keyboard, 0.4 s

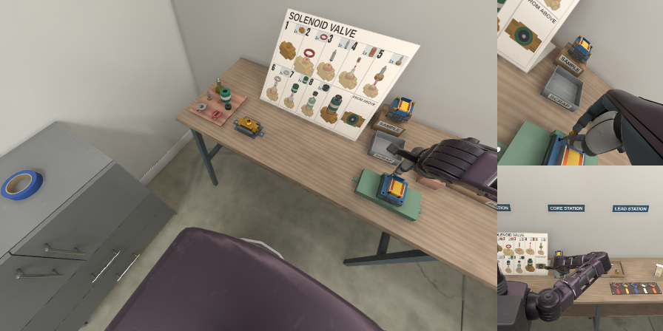R 408 451 241, 0 100 0, 70 0 71, 0, tips 14 32 105, 14 49 105, 5 38 53, -9 36 47, -18 35 43. Base. Camera 1236, 0 87 50, 100 0 0

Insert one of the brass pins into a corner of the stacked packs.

> a1 f2
